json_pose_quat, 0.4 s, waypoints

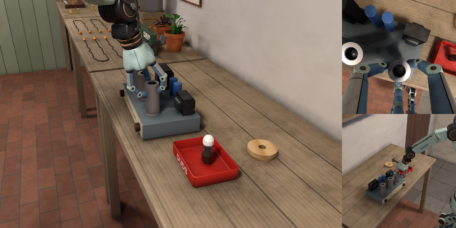R 500 192 135, 34 5 -94, -26 -95 -15, 37, tips 0 -28 146, 25 13 145, -22 10 145. Base. Camera 206 -589 502, 37 80 -47, 91 -41 2
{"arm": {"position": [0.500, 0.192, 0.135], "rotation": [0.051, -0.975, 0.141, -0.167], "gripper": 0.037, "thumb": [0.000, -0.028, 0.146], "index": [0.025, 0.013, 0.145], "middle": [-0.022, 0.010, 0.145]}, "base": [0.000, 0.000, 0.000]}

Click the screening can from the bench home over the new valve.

{"arm": {"position": [0.500, 0.192, 0.127], "rotation": [0.051, -0.975, 0.140, -0.167], "gripper": 0.021, "thumb": [0.000, 0.011, 0.120], "index": [-0.016, -0.015, 0.110], "middle": [0.017, -0.014, 0.113]}}
